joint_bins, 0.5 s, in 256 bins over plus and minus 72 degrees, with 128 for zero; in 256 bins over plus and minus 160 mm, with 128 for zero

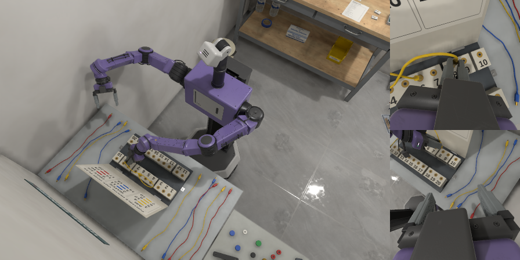R joints 150 109 56 103 -38 -104 -10, 447 -471 1114, 48 49 -73, 72 -69 1, 94. L joints 92 -15 70 56 -98 -54 73, 610 -212 950, 58 -32 -75, -48 -88 1, 11. Torso joints 773. Base. Camera 829 405 2477, -36 -25 -90, -59 81 1

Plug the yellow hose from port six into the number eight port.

128 128 128 128 128 128 128 255 128 128 128 128 128 128 128 1 128 128 128 128
